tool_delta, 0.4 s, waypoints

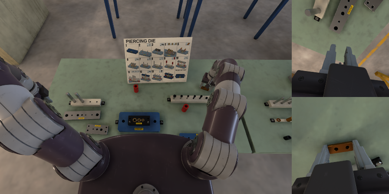R 413 844 539, 0 100 1, 91 0 -41, 56. L -484 644 314, 0 100 -1, 31 -1 -95, 23. Base. Head -1 61. Camera 1719, 0 88 48, 100 0 0

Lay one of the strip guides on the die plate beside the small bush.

R494495472500500503490 L500500500500500500500 B500500500 E500500
